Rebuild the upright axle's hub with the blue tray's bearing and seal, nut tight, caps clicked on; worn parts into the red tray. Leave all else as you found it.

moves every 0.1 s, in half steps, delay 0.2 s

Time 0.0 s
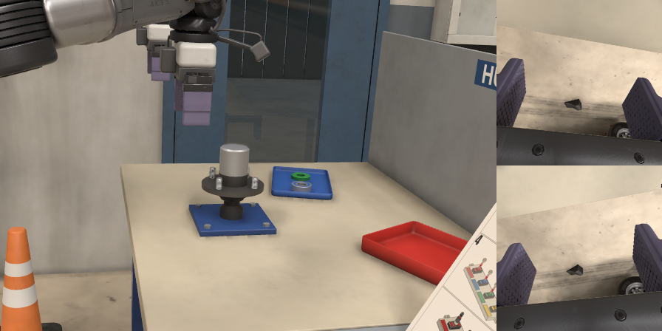C516 R483550491500600500523500403094e437515424 L454553603500600500523500403094e381518637

hold
B503500500
B511500500
B522500500
B532500500
B542500500
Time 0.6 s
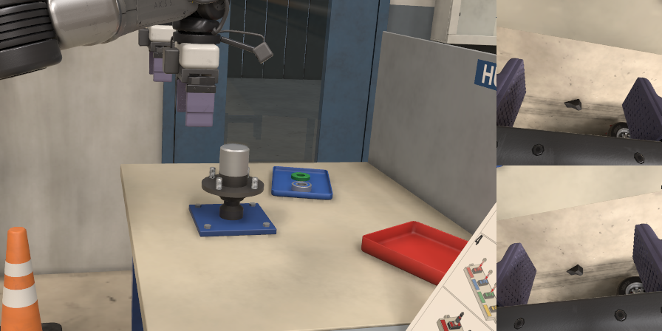C516 R486550491500600500523500403094e441515425 L458553604500600500523500403094e385518638

B550501500
B557501500
B563500500
B566500500
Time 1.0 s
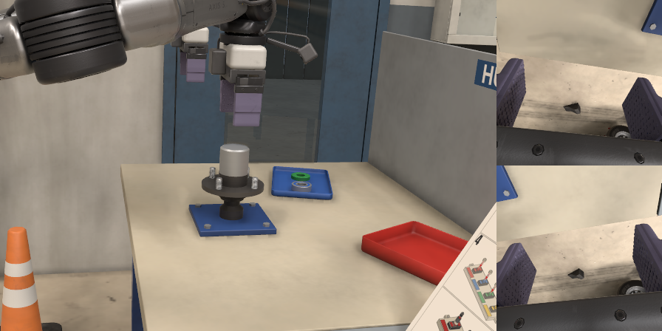C516 R507550497500600500523500403094e461515430 L479553609500600500523500403094e406518643

B567500500
B567500501
B565501501
B560501500
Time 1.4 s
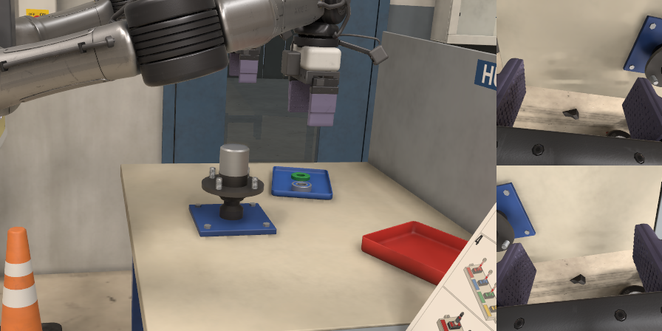C516 R536550503500600500523500403094e490515437 L507553616500600500523500403094e434518650

B555500500
B548500500
B539500500
B530500500
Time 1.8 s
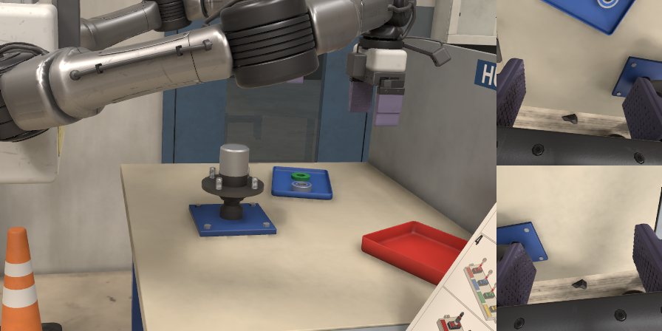C516 R560550509500600500523500403094e514515443 L531552622500600500523500403094e458518656

B520500500
B509500500
hold
hold
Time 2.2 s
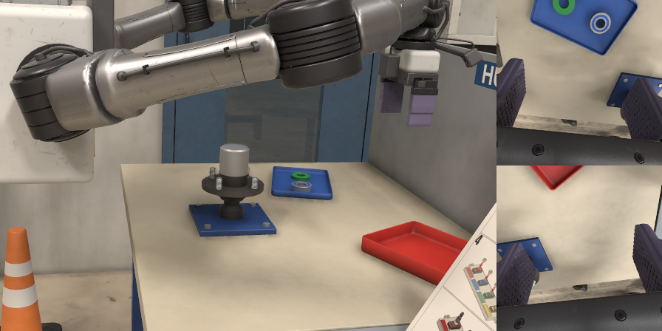C516 R569550512500600500523500403094e523515445 L541552624500600500523500403094e467518658

R476508514 B500500500
R456512528
R433518544
R414524552
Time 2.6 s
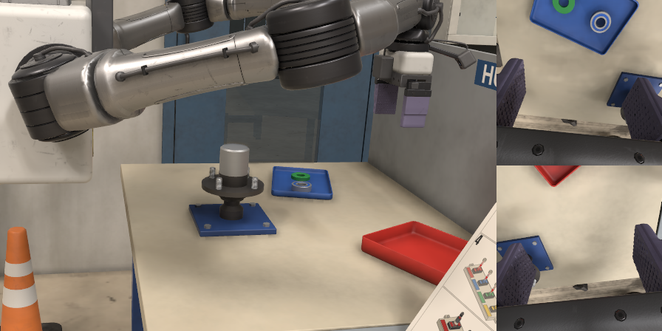C516 R564551515500600500523500403094e523515445 L540552624500600500523500403094e467518658

R406528554
R408528556e504492519
R409526558
R409524558
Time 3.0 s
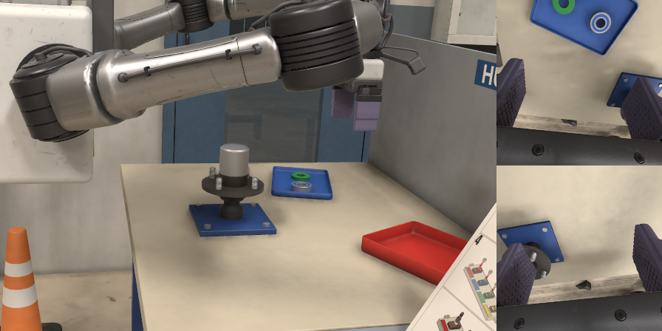C516 R545557526500600500523500403094e523515447 L540553624500600500523500403094e467518658

R408526556
R406528557
R408528556
R409526558e506492566
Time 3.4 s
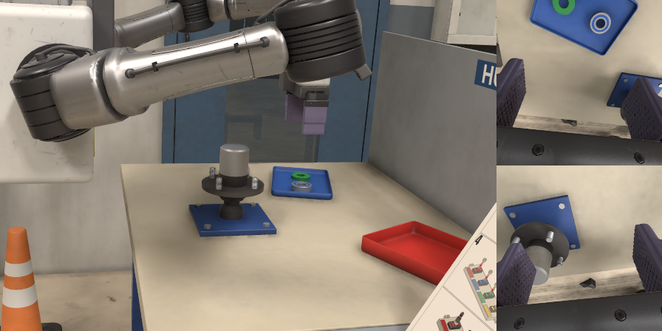C516 R525563538500600500523500403094e526514457 L540553624500600500523500403094e467518658

R409526555e503488571
R412524553
R428520544
R449514532
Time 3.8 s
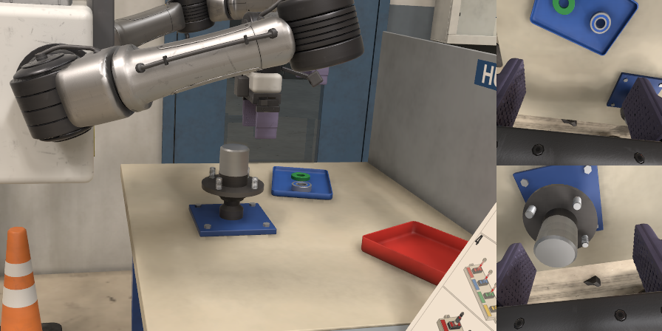C516 R505568550500600500523499403094e526512472 L540553624500600500523500403094e467518658

R474508515
hold
hold
hold
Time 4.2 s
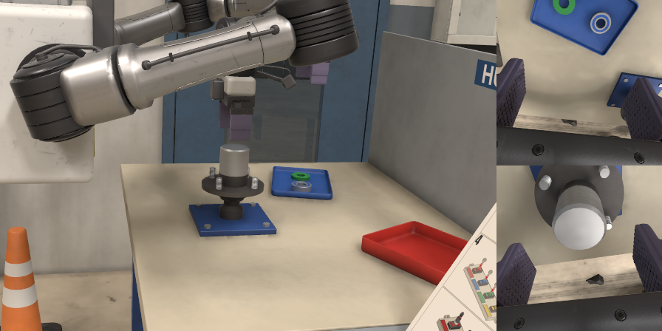C516 R498570555500600500523500403094e526512479 L540553624500600500523500403094e467518658

hold
hold
hold
R501498502
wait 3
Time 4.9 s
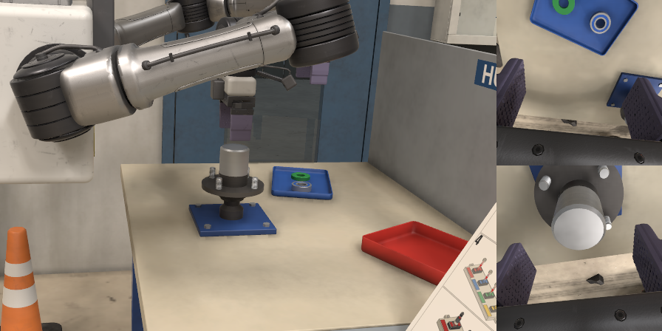C516 R499570555500600500523500403094e526512479 L540553624500600500523500403094e467518658

R502520499500500500483
R504538499
R503550501
R500552500
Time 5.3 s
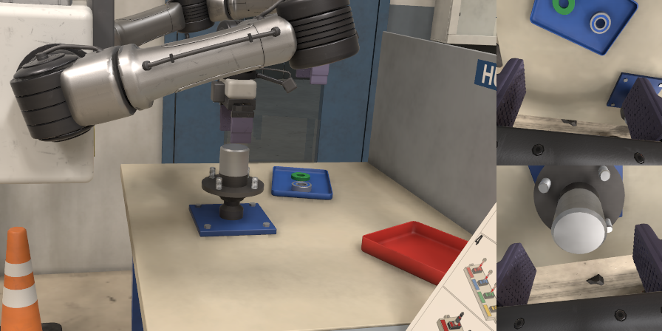C516 R499574555500600500523500403094e527515479 L540553624500600500523500403094e467518658

R499546498
R500534500
R500518500
hold
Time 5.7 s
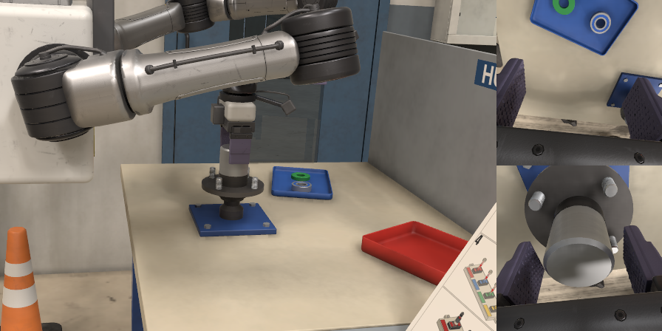C516 R499584555500600500523500403077e528520481 L540553624500600500523500403094e467518658

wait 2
R500500500500500500460
R500500500500500500460
R500500500500500500460
hold
R500500500500500500460
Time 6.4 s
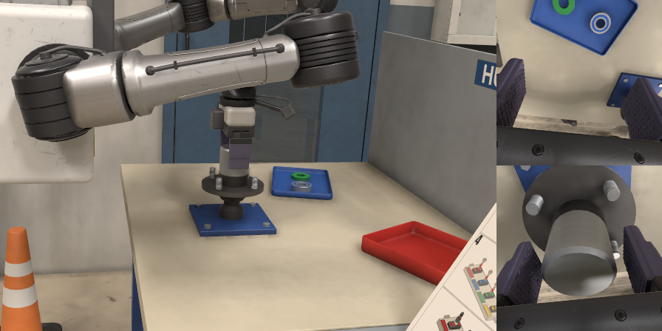C516 R499585555500600500523500403077e529521481 L540553624500600500523500403094e467518658

R500500500500500500460
R500500500500500500460
R500500500500500500490
R500486500500500500490 L494504487500500500460
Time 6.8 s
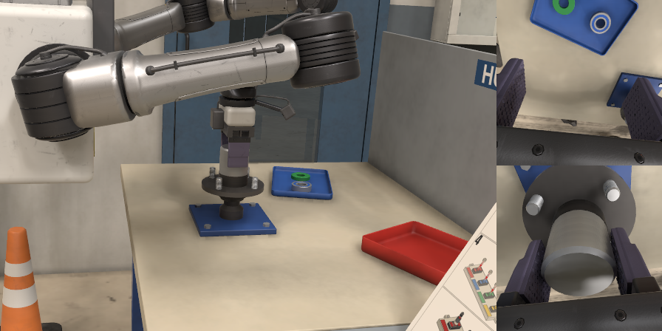C516 R499585555500600500523500403056e529521481 L540553624500600500523500403094e467518658

R500464500500500500490 L479510466
R502442499e490460492 L465516442
R502432499 L454522422
R502432496 L448526410
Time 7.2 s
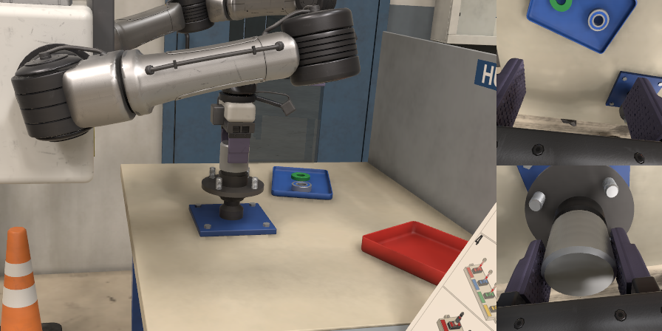C516 R499580555500600500523500403056e528516480 L537554619500600500523500403094e466519659

R504442488 L444528405
R513462467 L444528405e518494483
R525488434 L444528405
R534508411 L444526405
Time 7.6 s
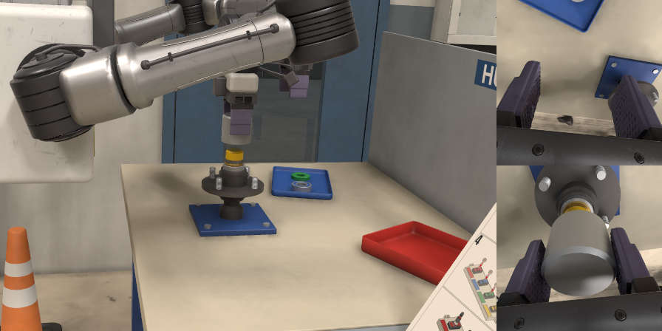C516 R500566553500600500523500403056e526510474 L526560600500600500523500403059e468518657

R537520402 L444526405
R537528402 L444528405
R535534403e481526392 L444528405
R536538405 L444528405
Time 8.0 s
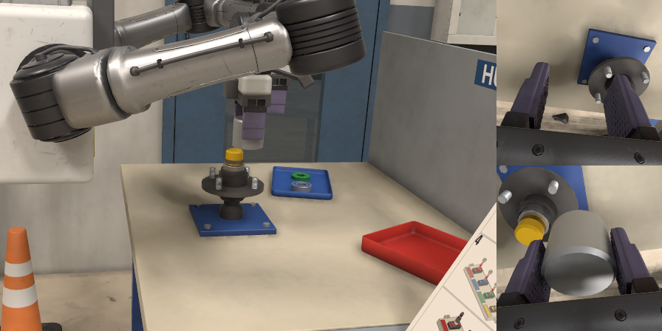C516 R507568534500600500523500403056e525516451 L513565580500600500523500403054e475518650

R536538405 L446526406e546488437
R536540405 L454534422
R536540405 L469544451
R534542409 L484550477
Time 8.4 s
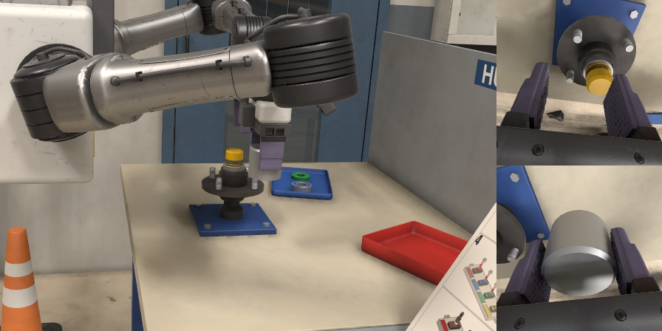C516 R515576513500600500523500403056e518523429 L501571560500600500523500403054e485516637

R532548415 L494546492
R526560431e462532444 L500534500
R517574454
R510584476 L501502502
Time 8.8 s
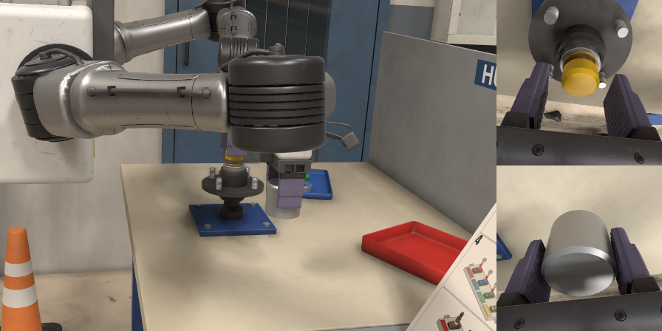C516 R522587493500600500523500403056e508532412 L498581555500600500523500403054e489522635

R504590492
R502576499
R500552500
R500528500
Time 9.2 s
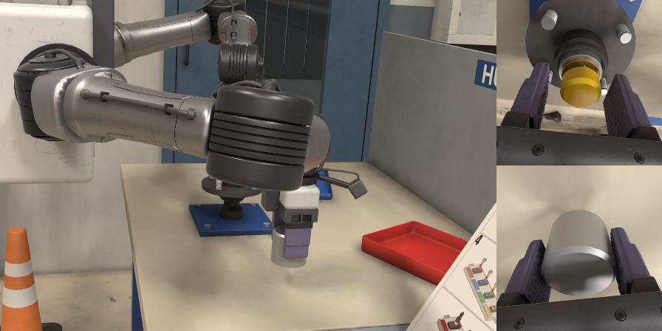C516 R524605489500600500523500403056e508540411 L498583555500600500523500403054e489522635

R500510500
hold
hold
R500500500500500500515 L500500500500500500460
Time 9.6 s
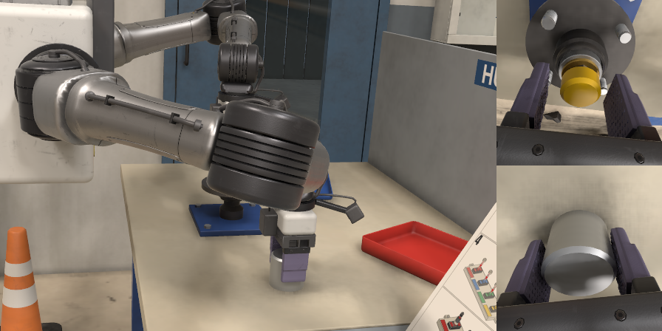C516 R524610489500600500523500403056e508542412 L498582555500600500523500403054e489522635

L500500500500500500460
L500500500500500500460
hold
L500500500500500500460
L500500500500500500461
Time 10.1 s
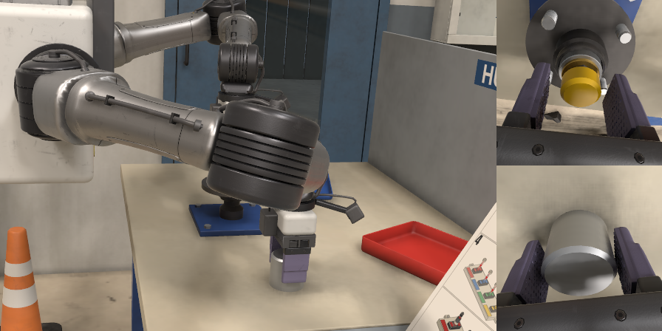C516 R524611489500600500523500403070e508542412 L498582555500600500523500403043e489522635

L500500500
hold
R500486500 L500488500
R500464500e498478497 L500464500e497494499
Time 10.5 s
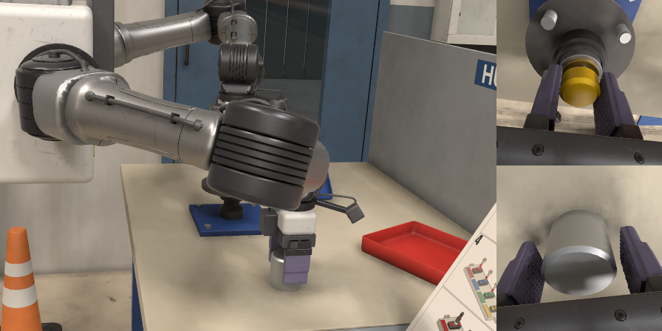C516 R524610489500600500523500403071e508542412 L498582555500600500523500403033e489522635

R499442503e496468498 L501452509e485470510
R497424509e497464499 L503456522e478468517
R491420526e509464513 L506474547e467486540
R484430547e524462535 L510496578
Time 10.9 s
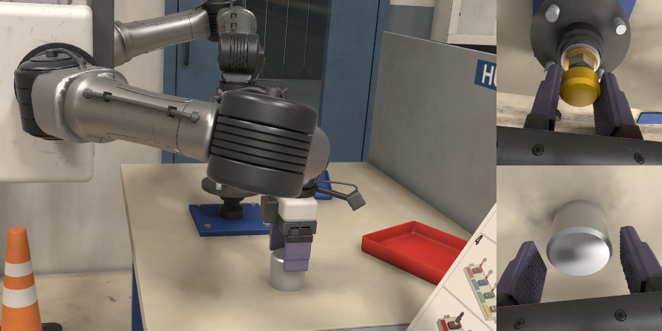C516 R524601489500600500523500403071e508536411 L499575556500600500523500403033e486517637

R476446567500500500473 L512514599
R469456582 L512524606
R466460589 L514530605
R466462589 L514532602
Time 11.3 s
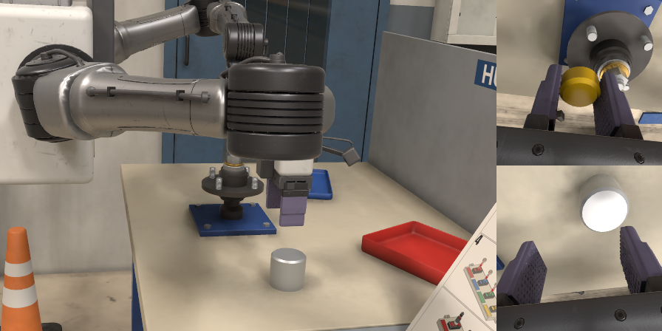C516 R520587500500600500523500403071e515529422 L501575573500600500523500403033e474521653

R466462589 L512534603
R465462590e532462597 L511534601e431524552
R466466591e526462598 L511532601e433520544
R467470590e520470600 L514532602e437522539
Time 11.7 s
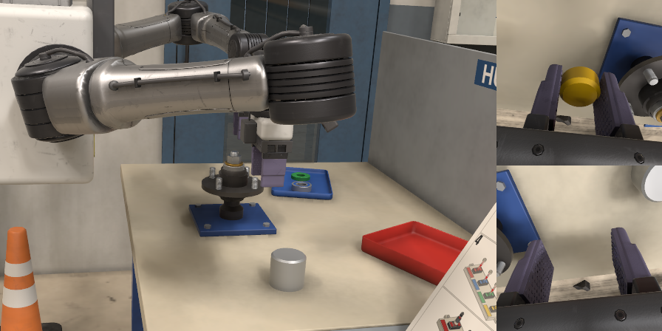C516 R512579520500600500523500403048e524521442 L504582596500600500523500403033e459528666

R466476591e515480604 L513538597
R465482594e509480605 L512542589
R468494588e505488599 L507556570
R470504576e501496587 L506572547
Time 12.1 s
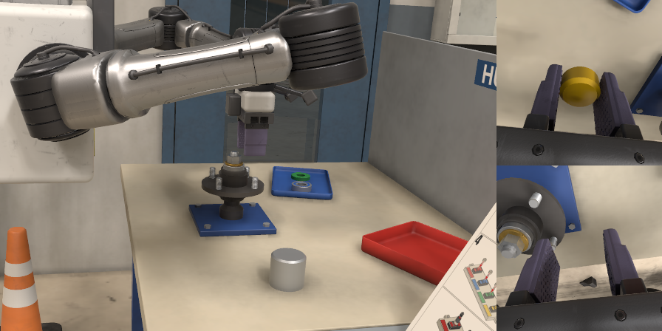C516 R505572540500600500523499403044e527516465 L507590617500600500523500403033e447534673

R479524554 L504584524
R490546528 L501588509
R497552509 L500574500
R498546501 L501550497
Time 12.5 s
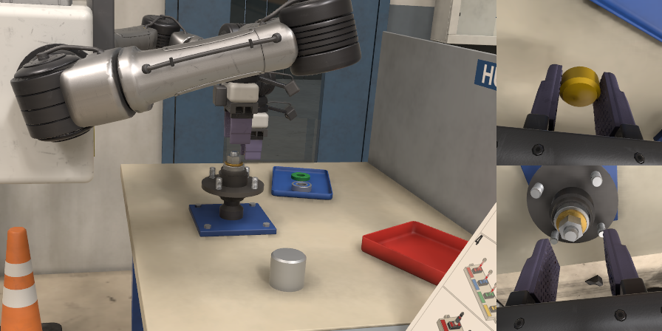C516 R499575554500600500523500403044e528518479 L508606626500600500523500403033e445541674

R500530500 L502528499
R502514499
hold
hold
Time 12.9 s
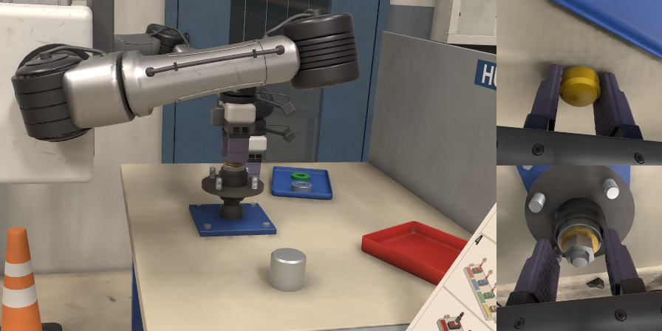C516 R499584555500600500523500403044e529522480 L508616626500600500523500403033e446544674

hold
R500500500500500500460 L498500501500500500515
R500500500500500500460
R500500500500500500460 L500500500
hold
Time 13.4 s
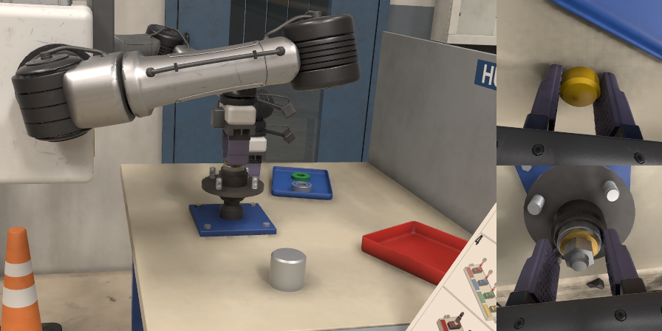C516 R499584555500600500523500403044e529522480 L508616626500600500523500403033e446544674

R500500500500500500465
hold
hold
hold
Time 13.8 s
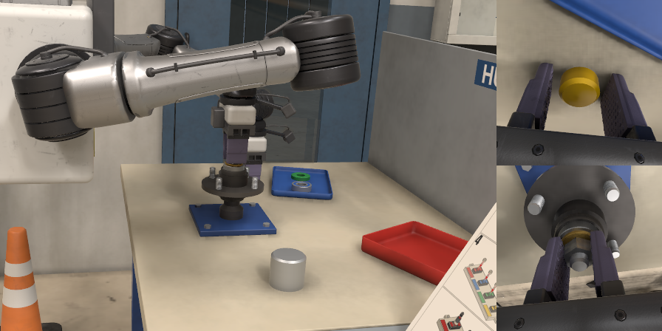C516 R499584555500600500523500403023e529522480 L508616626500600500523500403048e446544674

R500500500500476500500
R500500500500432500500
R500500500500398500500e501510502
R500500500500388500500
R500500500500388500500
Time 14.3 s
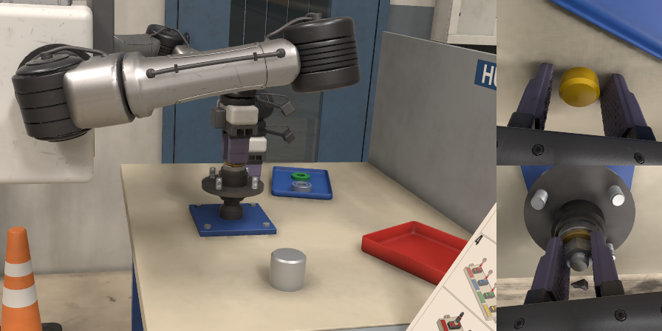C516 R499584555500600500554500416023e529523480 L508616626500600500523500403048e446544674

R500500500500388500500
R500500500500388500500e502510499
R500500500500388500500
R500500500500386500500
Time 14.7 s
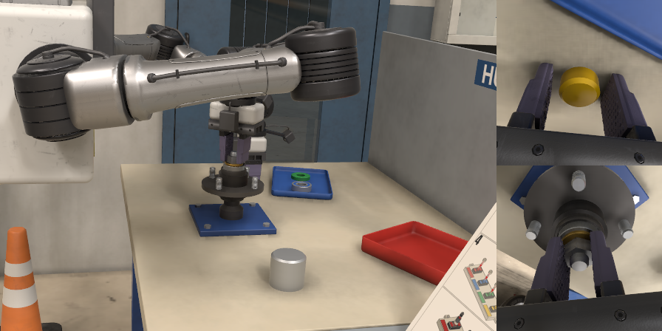C516 R499584555500600500599500483023e530526480 L508616626500600500523500403048e446544674

R500500500500388500500
R502500499500388500500e502506496
R502500499500388500500
R502500499500388500500
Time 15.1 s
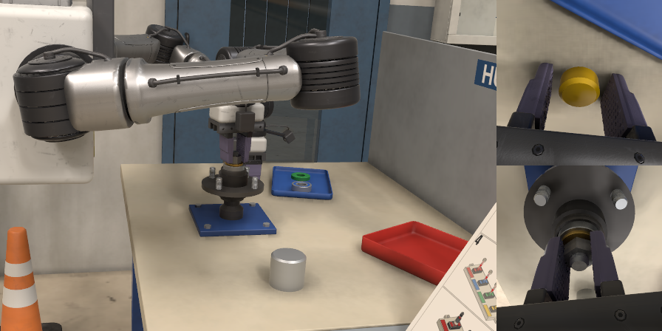C516 R499584555500600500578500563023e530529480 L508616626500600500523500403048e446544674

R502500499500388500500
R502500499500388500500e499506503
R502500499500388500500
R501500502502388499500
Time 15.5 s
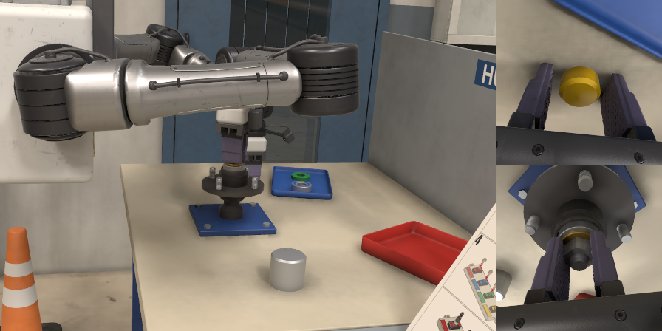C516 R499584555500600500505500600023e530531480 L508616626500600500523500403048e446544674

R501500502502388499500
R501500502500388500500
R501500502500388500500e502506496
R501500502502388499500
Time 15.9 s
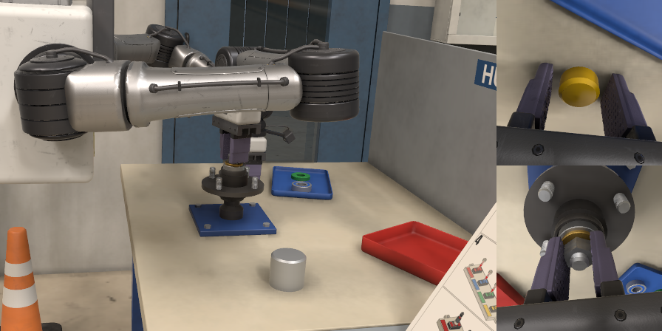C516 R499584555500600500429500570023e531534480 L508616626500600500523500403048e446544674

R501500502500388500500
R501500502500414500500e499502503
R501500502501458502500
hold
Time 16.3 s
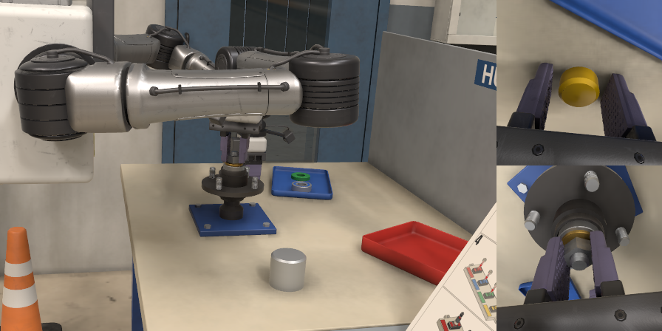C516 R499584555500600500400500496023e531535480 L508616626500600500523500403048e446544674

hold
R501500502500500500500
hold
hold
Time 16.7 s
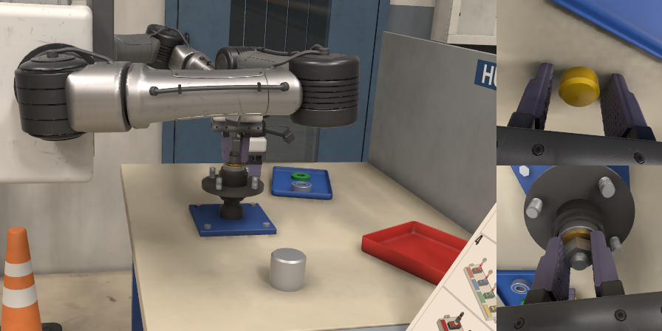C516 R499584555500600500401500486023e531534480 L508616626500600500523500403048e446544674

hold
L503498501
hold
L501500502
hold
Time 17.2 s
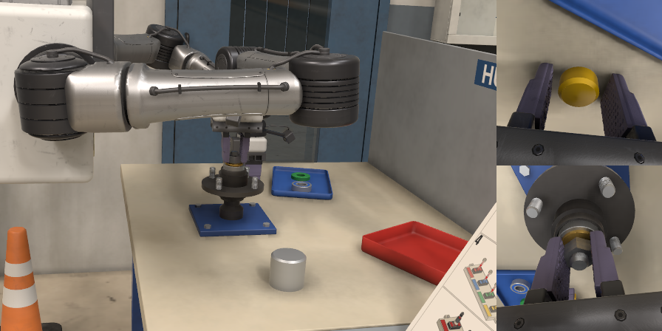C516 R499584555500600500401500485023e531534480 L508616626500600500523500403048e446544674

R501500502500502500511
hold
hold
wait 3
R499500498500526500500
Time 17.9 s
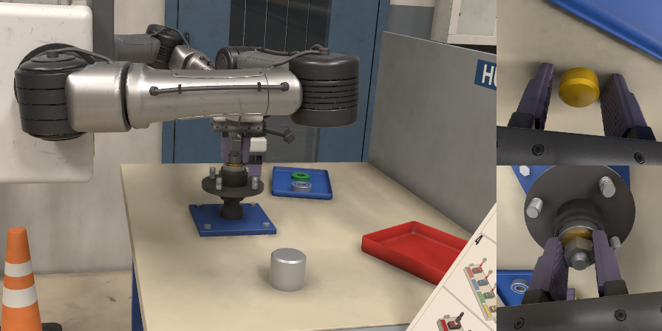C516 R499584555500600500401500486034e531534480 L508616626500600500523500403048e446544674

R499500498500572500500
R500500500500604500500
R500500500500616500500e498488501
R500500500500616500500
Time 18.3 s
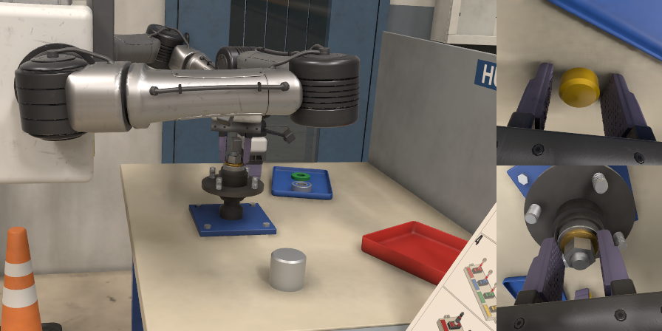C516 R499584555500600500402500521034e531534480 L508616626500600500523500403048e446544674

R500500500500616500500
R500500500500616500500
R500500500500616500500e498486501
R500500500500618500500
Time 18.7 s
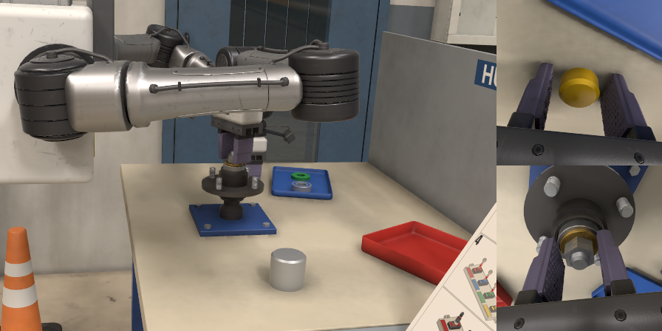C516 R499584555500600500453500588034e531532479 L508616626500600500523500403048e446544674

R500500500500618500500
R498500501500616500500
R498500501500616500500e499484498
R500500500500616500500
